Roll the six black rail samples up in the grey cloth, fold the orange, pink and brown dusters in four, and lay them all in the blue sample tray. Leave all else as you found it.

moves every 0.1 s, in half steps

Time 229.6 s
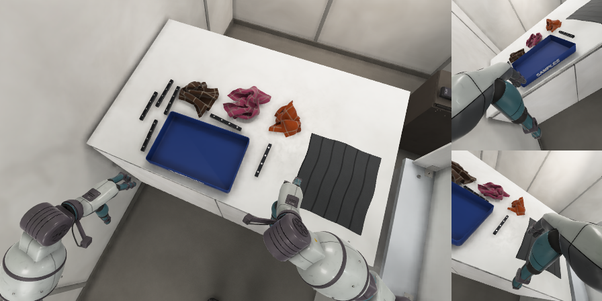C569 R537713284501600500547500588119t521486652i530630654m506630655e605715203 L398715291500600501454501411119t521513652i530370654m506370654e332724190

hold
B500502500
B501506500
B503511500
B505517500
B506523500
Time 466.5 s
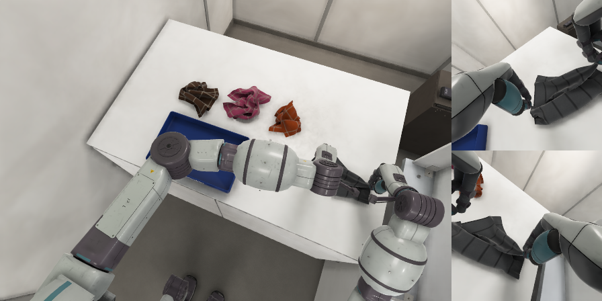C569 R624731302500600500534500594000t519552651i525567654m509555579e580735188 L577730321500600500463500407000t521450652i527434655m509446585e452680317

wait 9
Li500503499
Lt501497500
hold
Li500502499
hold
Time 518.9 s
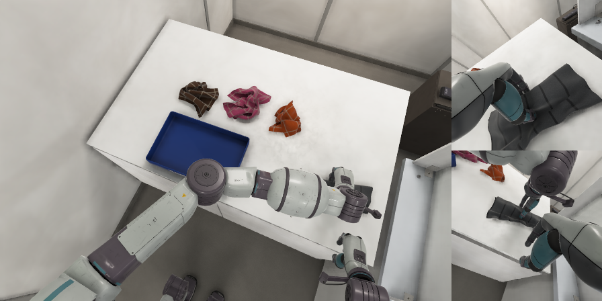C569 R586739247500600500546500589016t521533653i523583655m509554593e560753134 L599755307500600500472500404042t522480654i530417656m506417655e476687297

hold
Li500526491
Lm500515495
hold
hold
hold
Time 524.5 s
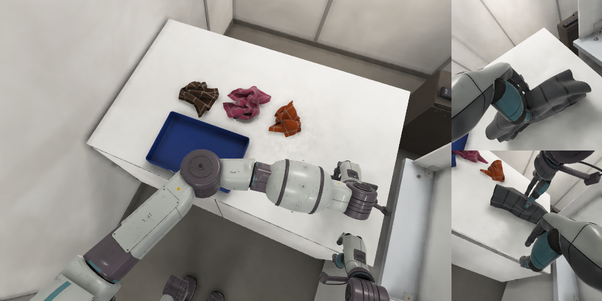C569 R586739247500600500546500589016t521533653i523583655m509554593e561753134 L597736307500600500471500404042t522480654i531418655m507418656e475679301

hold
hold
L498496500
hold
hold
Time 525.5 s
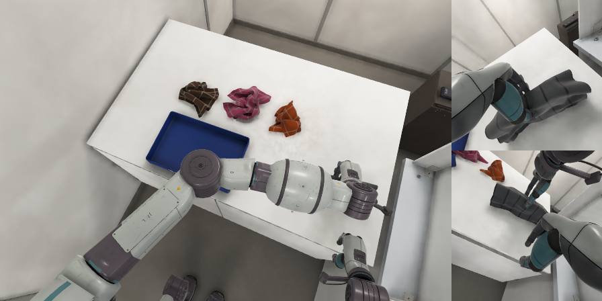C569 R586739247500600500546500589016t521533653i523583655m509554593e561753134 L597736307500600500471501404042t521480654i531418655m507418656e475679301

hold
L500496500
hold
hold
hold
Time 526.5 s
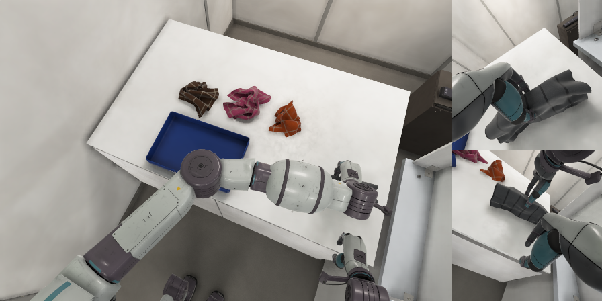C569 R586739247500600500546500589016t521533653i523583655m509554593e561753134 L597736307500600500471500404042t521480654i531418655m507418656e475679301

hold
hold
hold
hold
hold
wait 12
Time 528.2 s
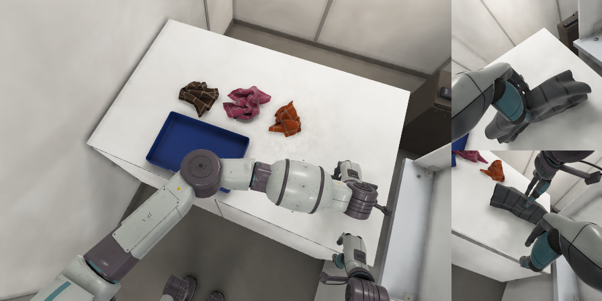C569 R586739247500600500546500589016t521533653i523583655m509554593e561753134 L597736307500600500471500404042t521480654i531418655m507418656e475679301

L489496504
L480496510500502502500
L466496518e469494527
L460492521498504500500e459492535
L453492526498504500500e452496538
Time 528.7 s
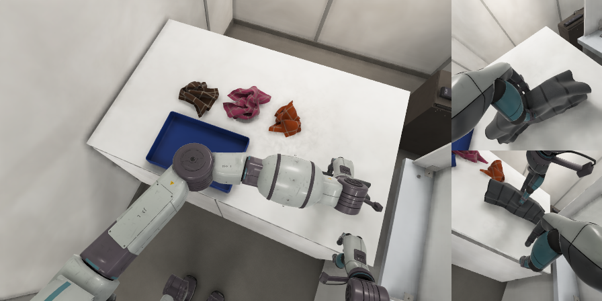C569 R586739247500600500546500589016t521533653i523583655m509554593e561753134 L590736311500600500469500405042t522480654i531418655m507418656e469678306

L453494526498504500500e451500536
L453496524500504500500e453500532
L455496524500504502500e454500530
L455496524500504502500e452498530
L454496526498504502500e450498529
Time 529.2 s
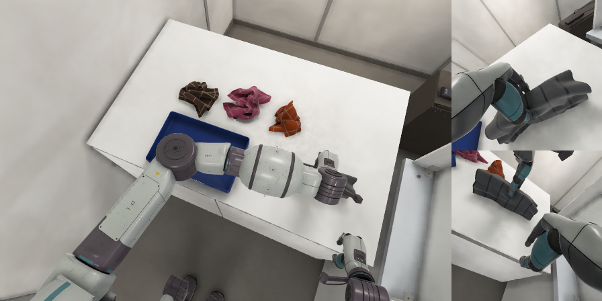C569 R586739247500600500546500589016t521533653i523583655m509554593e560753134 L579736317500600500466500406042t522480654i531418655m507418656e457678315

L453494524498504500500e452496528
L453494524500504500500e451498525
L453496524500504502500e449496525
L453498526498504502500e451498523
L453498524498504502500e449498523
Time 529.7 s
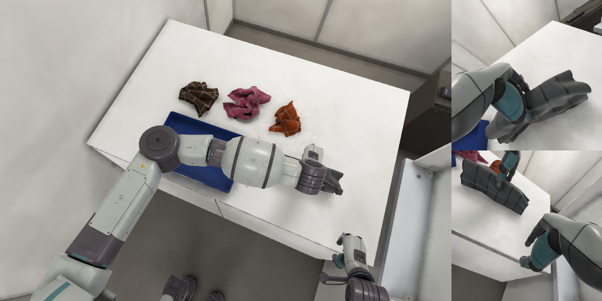C569 R586739247500600500546500589016t521533653i523583655m509554593e560753134 L568736323500600500463500407042t522480654i531418655m507418656e444678322

L453498522500504500500e449500521
L455500514500504500500e452500518
L458504506e457502514
L465508493498502502500e468504510
L472512487500502502500e474508507
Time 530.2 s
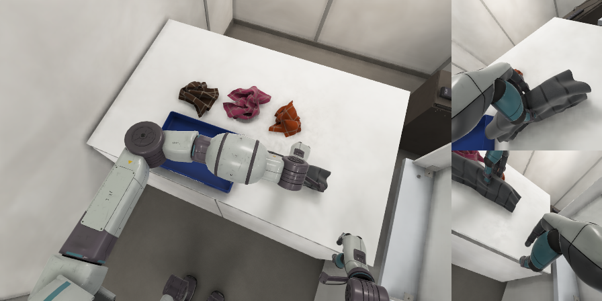C569 R586739247500600500546500589016t521533653i523583655m509554593e560753134 L556738326500600500460500408042t522480654i531418655m507418656e432679326

L479510480e481508505
L482512476e487508502
L484512475e492508501
L486512475e492508501
L488512477e494508501
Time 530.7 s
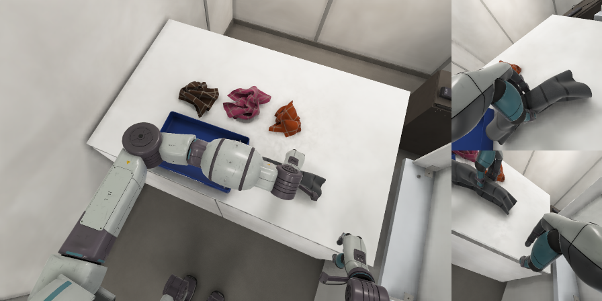C569 R586739247500600500546500589016t521533653i523583655m509554593e560753134 L552741321500600500460500409042t522480654i531418655m507418656e429681326

L488510479e494506501
L487506481500502500500e491502502
L489504484
L494502489
hold
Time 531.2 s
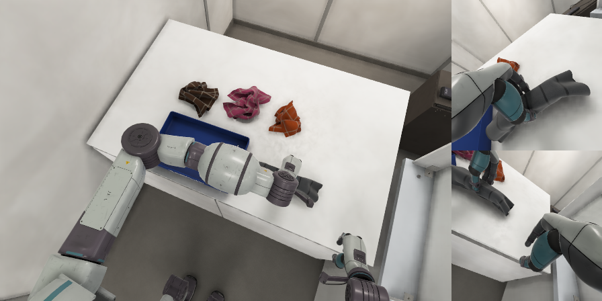C569 R586739247500600500546500589016t521533653i523583655m509554593e561753134 L550744316500600500459500409042t522480654i531418655m507418656e428683327

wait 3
L498496500
hold
hold
L497498495
L494502487
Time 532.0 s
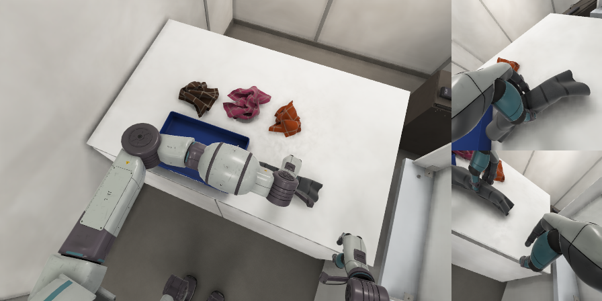C569 R586739247500600500546500589016t521533653i523583655m509554593e561753134 L550744316500600500459500409042t522480654i531418655m507418656e428683327

L491506482
L490508480
L487508481
L488508479
L490506480
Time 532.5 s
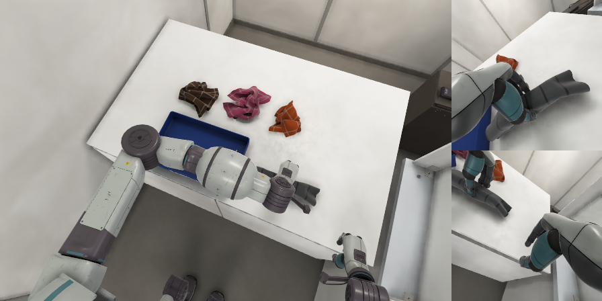C569 R586739247500600500546500589016t521533653i523583655m509554593e561753134 L547746311500600500459500409042t522480654i531418655m507418656e427686326

L490506480e500500500
L489506482e500500500
L489506482e498502500
L489506482e498506500
L489506482e498506500
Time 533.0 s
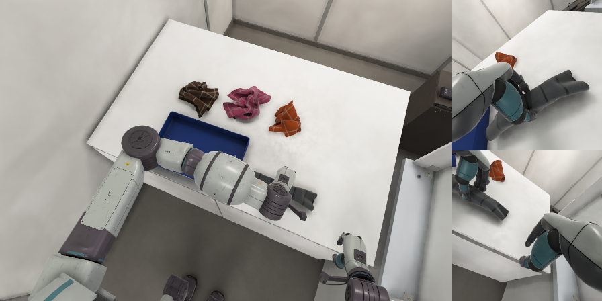C569 R586739247500600500546500589016t521533653i523583655m509554593e561753134 L544749307500600500459500409042t522480654i531418655m507418656e426687326

L490508480e496508499
L490506480e498506498
L489508482e500506498
L489508482e498506500
L489506482e498506500
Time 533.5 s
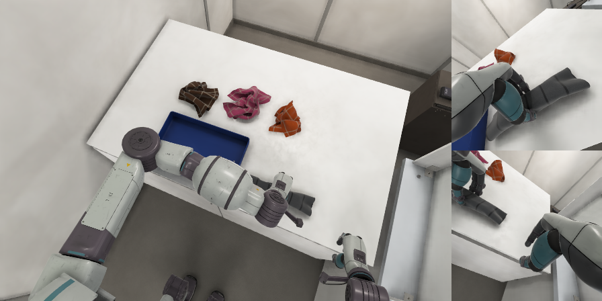C569 R586739247500600500546500589016t521533653i523583655m509554593e560753134 L542752302500600500459500409042t522480654i531418655m507418656e425689326

L489504482e498504500
L491504482e500504498
L493502484e500504498
L492500486e500502500
L492502488e500502500
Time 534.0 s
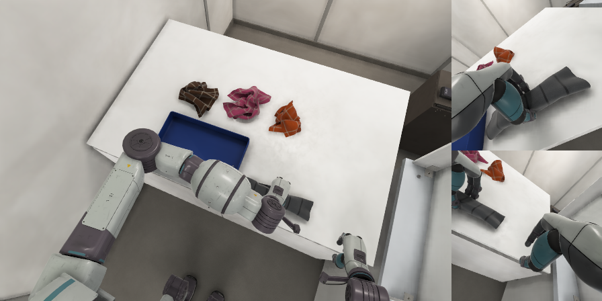C569 R586739247500600500546500589016t521533653i523583655m509554593e560753134 L539753298500600500459500409042t522480654i531418655m507418656e425690326

L494500489e500502500
L494500487e502502498
L494500487e502502498
L496500491e500502500
L497498495
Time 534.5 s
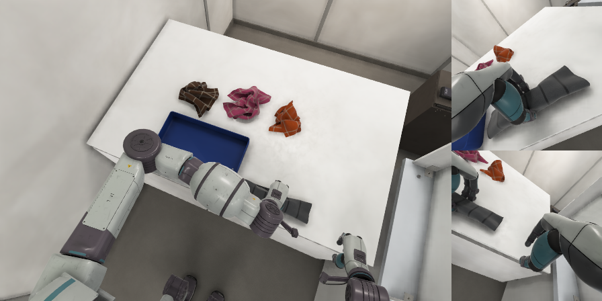C569 R586739247500600500546500589016t521533653i523583655m509554593e561753134 L538754295500600500459500409042t522480654i531418655m507418656e425691326

hold
hold
L500498500
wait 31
L500500500t503460490m500515494
Lt502472495i498513496m499505497
Lt500493499i499492499m499489499
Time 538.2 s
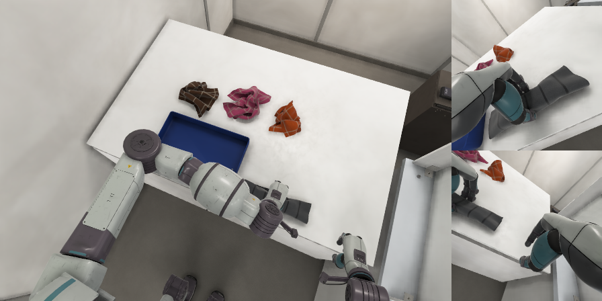C569 R586739247500600500546500589016t521533653i523583655m509554593e561753134 L538754295500600500459500409043t522480654i530417655m506417655e425692326

Lt500507499i499479499m500482499
Lt500511499i500479499m500479499
Lt500514499i500482499
Lt500506500i500494500m500494500
Lt500501500i500500501
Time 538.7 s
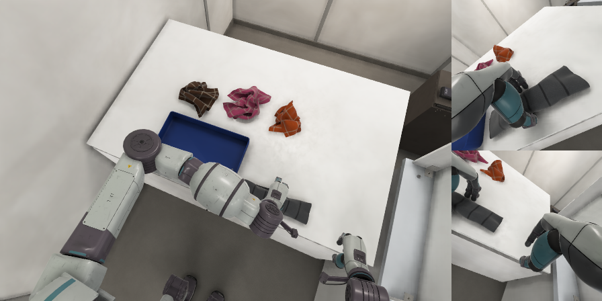C569 R586739247500600500546500589016t521533653i523583655m509554593e561753134 L538754295500600500459500409076t521490653i530393654m506395654e425691326

Li500502500
Li500502500
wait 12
L500490500
L500480498
L498468498
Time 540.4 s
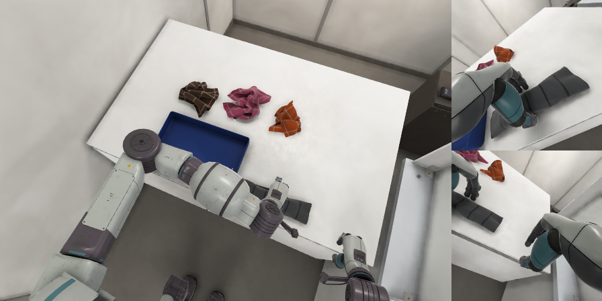C569 R586739247500600500546500589016t521533653i523583655m509554593e561753134 L538752295500600500459500409073t521489653i530396655m506395655e425691326

L498462500e501476504
L498458502e501472506
L497456506e497472508
L487460518500502500500e480476510
L479458539500504500500e461470515
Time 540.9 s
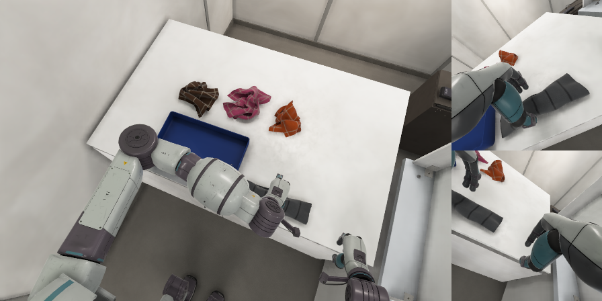C569 R586739247500600500546500589016t521533653i523583655m509554593e561753134 L537742296500600500458501409073t521489653i530396655m506395655e424685327

L465466555500506502500e442472518
L462470560498506500500e432476516
L467476555500506500500e439480513
L476484540500504500500e456486508
L488494520
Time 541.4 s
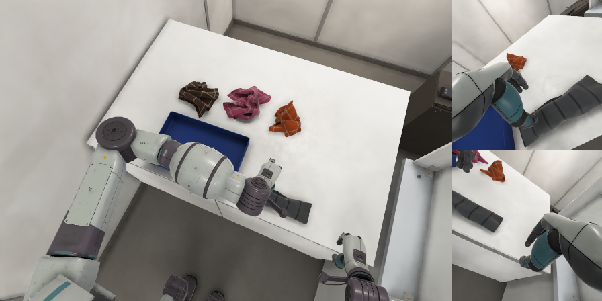C569 R586739247500600500546500589016t521533653i523583655m509554593e560753134 L529735309500600500454500411073t521489653i530396655m506395655e410679331

hold
L500500500
hold
R499500504t500498500i500502500 L498500502500502500500t500501500i500498500m500499500
R494498521502500498500t500496500i499504500 L488498512500504500500t500505500i500495500m500495500
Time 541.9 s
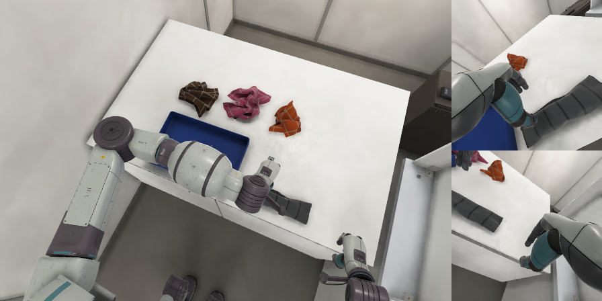C569 R586739248500600500546500589016t521532653i523584655m509554593e561753134 L528735310500600500454500411073t521489653i530396655m506395655e408679331

R486498542505500497500 L475494524500506500500t500508500i500492500m500492500
R477498571509500496500 L458490541500508500500t500510500i500490500m500490500
R471496592511500496500 L445488553498510500500t500511500i500489500m500489500e418482505
R467496602511500494500 L440486560498512500500t500511500i500489500m500489500e406482503
R465496601511500494500 L440486560498512500500e407482499
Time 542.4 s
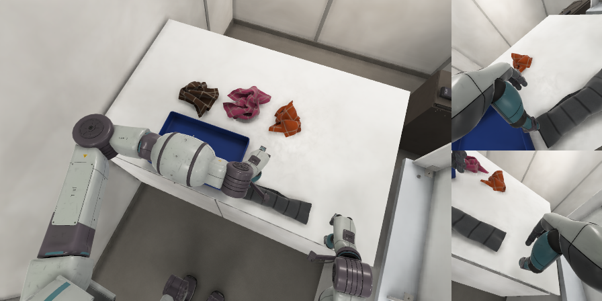C569 R581738266503600506546493588022t521529653i522587655m509555593e562755149 L517732320500600500447500415102t521503653i530380655m506381655e392676332

R467498602511500494500 L440488558500512500500e409484495
R467496602513500494500 L440486558500512498500e410482491
R467498602513500494500 L440486558500512498500
R467496602513500494500 L440486558498512500500
R467498602511500494500 L440486558498512500500
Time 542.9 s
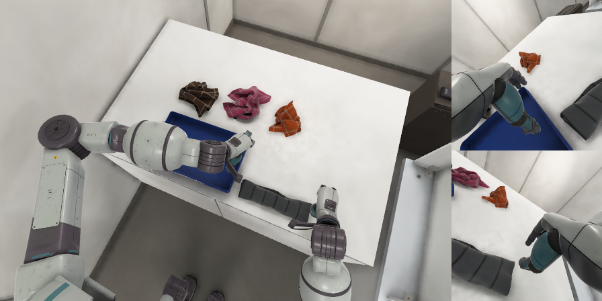C569 R573737292508598516546482587022t521529653i522587655m509555593e559758170 L502729335500600500438500422110t521507653i530377655m506377655e371672330

R467498604511500494500 L440486560500512500500e424484482
R467498602514500492500 L440486558500512500500e430484481
R467498602514500492500 L440486558500512500500e433484479
R467498602513500494500 L440488558498512500500
R469496600513500494500 L443486557500510500500
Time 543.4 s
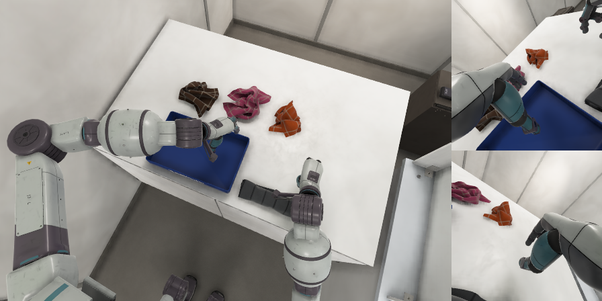C569 R565736319513596525545472585022t521529653i522587655m509555593e552760191 L487725350500600500429500429110t521507653i530377655m506377655e353669325

R475500583511500494500 L453490546500508500500
R481500560 L465492534500506498500
R490500531504500499500 L483494517
L495498505500502500500
hold
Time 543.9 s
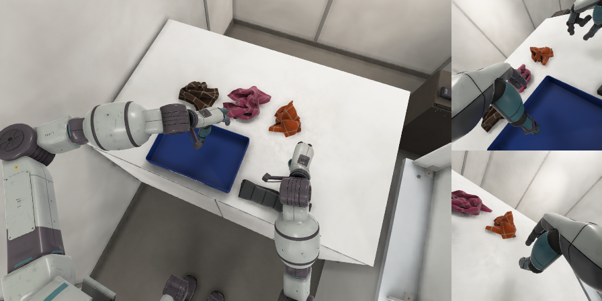C569 R561736332516594529544467583022t521529653i522587655m509555593e548759200 L480723358500600500426500433110t521507653i530377655m506377655e346668322

hold
hold
Re531484487
Re563466479
Re580452476 L500500500
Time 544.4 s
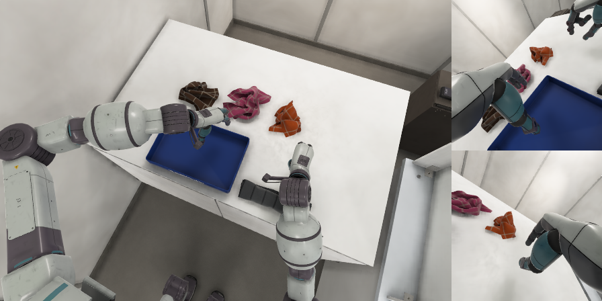C569 R561736332516594530544466583022t521529653i522587655m509555593e554756198 L480723358500600500426500433110t521507653i530377655m506377655e346668322

Re577450478
Re575446481
R498500502e572444483
Re568440486
Re563440487
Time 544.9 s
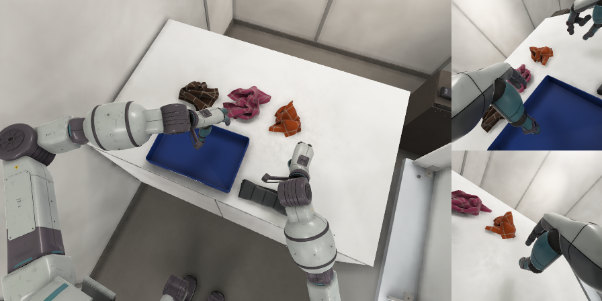C569 R561736332516594530544466583022t521529653i522587655m509555593e572742194 L480723358500600500426500433110t521507653i530377655m506377655e346668322

Re559438487
Re557436490
Re546446492
R500500498
hold
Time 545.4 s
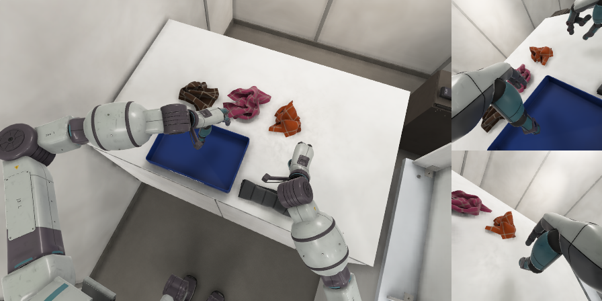C569 R561736332516594530544466583022t521529653i522587655m509555593e584729192 L480724358500600500426500433110t521507653i530377655m506377655e346668322

hold
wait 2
Lt500501500i499499500m500503500
Lt500502500i497497500m500526495
Lt500505500i494495499m501550477
Lt500505499i493496498m502560451
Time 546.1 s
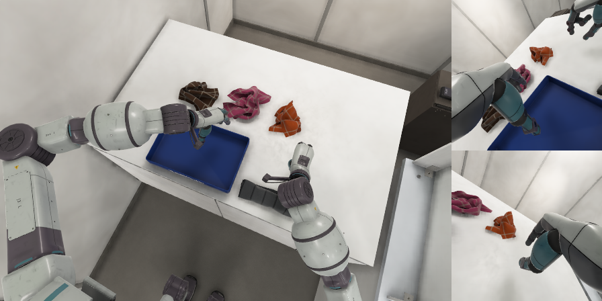C569 R561736332516594530544466583022t521529653i522587655m509555593e584729192 L480723358500600500426500433101t521509653i527373654m506404649e346668322

Lt500505499m502542446
Li497498499
hold
Lm501501495
hold
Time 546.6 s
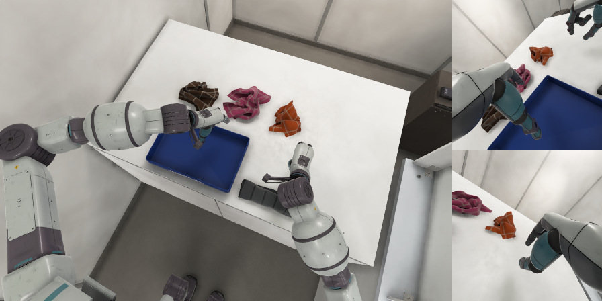C569 R561736332516594530544466583022t521529653i522587655m509555593e584729192 L480723358500600500426500433086t521514652i522371653m508446594e346668322

R500504512502500498500
R498508530
R496514552505500497500
R497516573507500495500e477508547
R495520582509500496500
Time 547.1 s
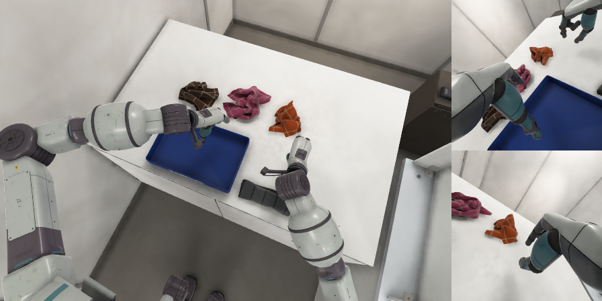C569 R561738342518593533543463582022t521529653i522587655m509555593e580731199 L480723358500600500426500433086t521514652i522370653m509446593e346668322

R494520586511500496500
R494522586511500496500
R495522584511500494500
R498522579509500496500e469504549
R500526567507500495500
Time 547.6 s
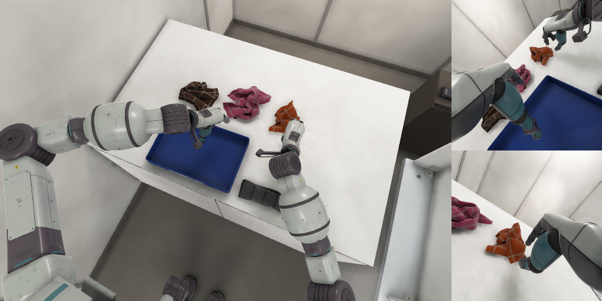C569 R560744363521590539542456579022t521529653i522587655m509555593e571734213 L480724358500600500426500433086t521514652i522370653m509446593e346668322

R507526550
R506532532
R509526518
R502522509
R502516502502500500500
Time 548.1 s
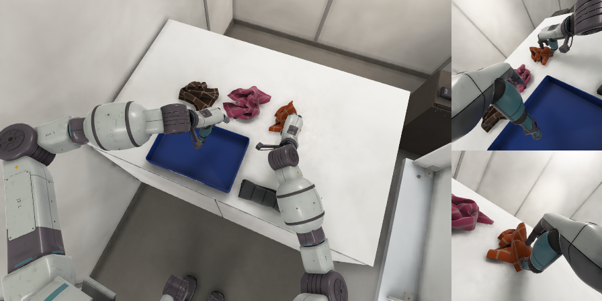C569 R562750372522589541541454578022t521529653i522587655m509555593e567735218 L480723358500600500426500433086t521514652i522370653m509446593e346668322

R500516500
R502512500
R500510500
R500506500
hold
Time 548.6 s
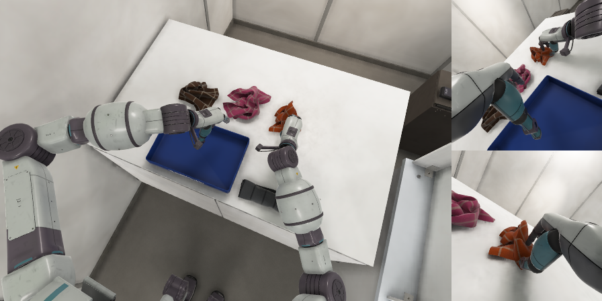C569 R562753372522588541541453578021t521530653i522587655m509555593e566736217 L480723358500600500426500433086t521514652i522370653m509446593e346668322

hold
R499504496
R496504489
R493504480498500502500t500498501
R492504476t500497501e511498484
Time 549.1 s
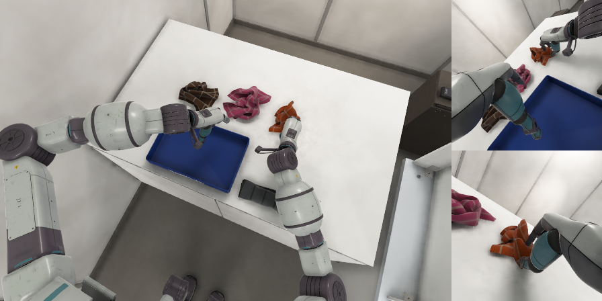C569 R561753369521589541542454578020t521531653i522587655m509555593e566737216 L480724358500600500426500433086t521514652i522370653m509446593e346668322

R491504474496500501500t500496501e513498484
R491504474493500503500
R493506474491500504500
R492506476489500506500t500494501
R492508476484500507500
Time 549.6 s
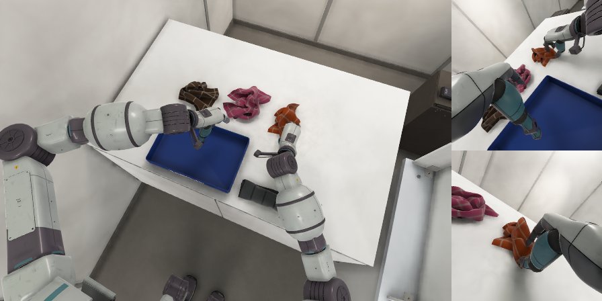C569 R558753362518592535543461581019t522531653i522587655m509555593e569736213 L480723358500600500426500433086t521514652i522370653m509446593e346668322

R492508478482500509500t500493501
R492508478482500509500
R492508478482498509500t500492501
R493508480484498507500
R497508485489500506500
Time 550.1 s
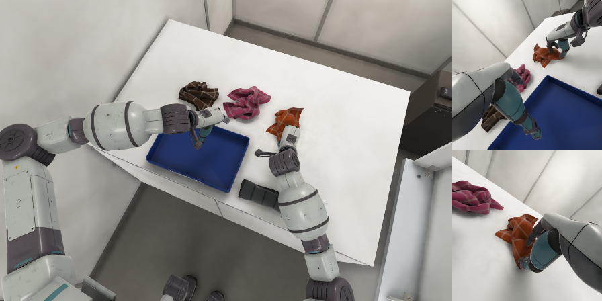C569 R556754356511597522545475586021t522530653i522587655m509555593e571734214 L480723358500600500426500433086t521514652i522370653m509446593e346668322

R499508492493500503500t499493500
Rt499493500
hold
hold
hold
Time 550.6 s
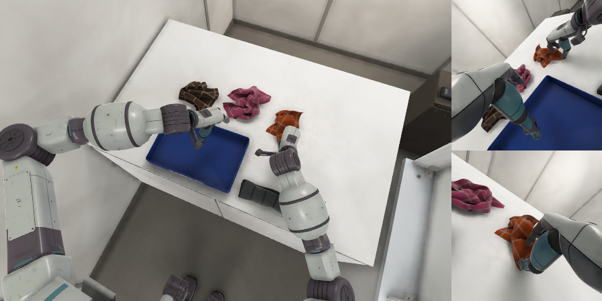C569 R556754356510597520545478586023t521527653i522587655m509555593e571733214 L480723358500600500426500433086t521514652i522370653m509446593e346668322

R500508500496500501500t499498501i500497500
R500510502489500504500t500503501
R502512502482500509500t501508499i502490498m500500498
R504514503478500510500t502518496i503480495m500499496
R503514505480500510500t502518496i503480495e497480528
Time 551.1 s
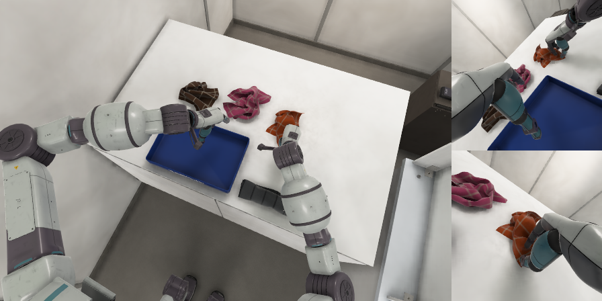C569 R556756355504600507546492588003t522540651i524573652m509554591e570731218 L480723358500600500426500433086t521514652i522370653m509446593e346668322

R501512504484500507500t500509498i501492498m500500496e498482522
R502508502491500504500t500499501i500502501m500500496
R500508500495500503500t499495502i499505502m500500496
R500508500498500502500t499493502i499505502m500500496
Rt499493503i499504502m500500496
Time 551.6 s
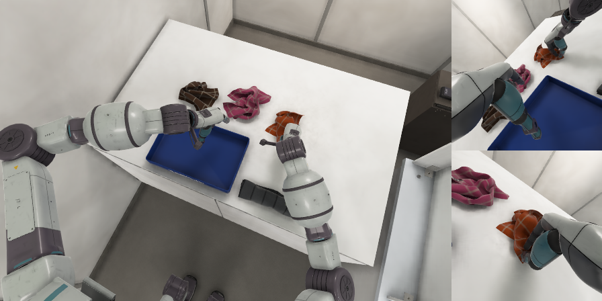C569 R556756355500600501546499589000t522544650i525571652m509554585e570728222 L480723358500600500426500433086t521514652i522370653m509446593e346668322

Rt499493502m500501497
Ri499504502m500501500
Rt499495502i499502501m500500503
Ri499503501m500500504
Rm500500504
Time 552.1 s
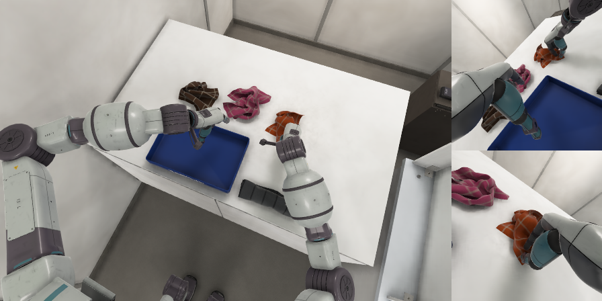C569 R556756355500600501546499589001t522542652i524573654m509554586e570728222 L480723358500600500426500433086t521514652i522370653m509446593e346668322

Ri500502501m500500503
Rt500504499i501493498
Rt501516495i503481494m500500499
Rt504529488i506469486m500500496
Rt504529487i506473486
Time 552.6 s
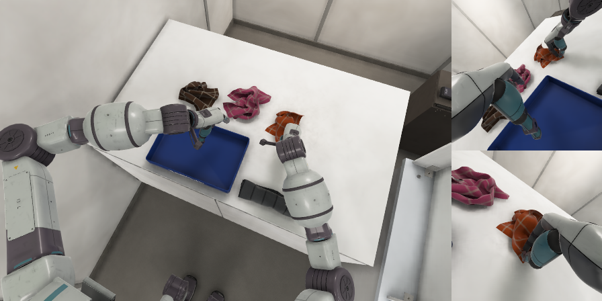C569 R556756355500600501546499589000t522547651i525565652m509555586e570728222 L480723358500600500426500433086t521514652i522370653m509446593e346668322

Ri506473486m500500496
Rt504529487m500500496
Rt504529487i506472486
Rm500500497
Rt504530487i506471485m500501497
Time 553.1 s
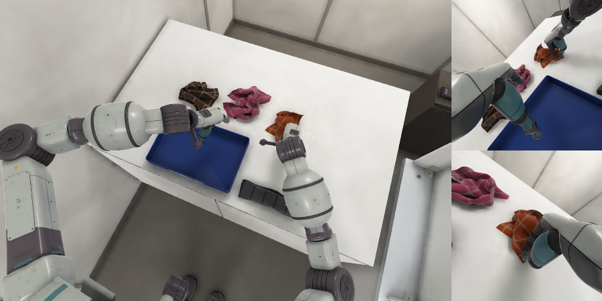C569 R556756355500600501546499589000t522547651i525565652m509555581e570728222 L480723358500600500426500433086t521514652i522370653m509446593e346668322

Rt504531487
Ri506471485
Rt504531486
Rt504531486i506469484
Rt504532486
hold
Rt504533485i506469483
Ri506468483
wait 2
R500508500t504534485
R500504500i506468483
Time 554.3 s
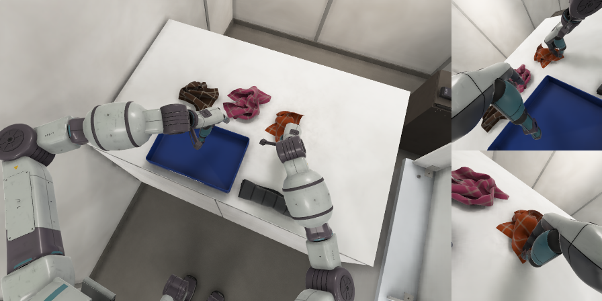C569 R556756355500600501546499589000t522548652i526565654m509556579e570728222 L480723358500600500426500433086t521514652i522370653m509446593e346668322

R500496498
R500490498t504534484i506467482
R500482498
R498478498t504535484i506466482
R500478498
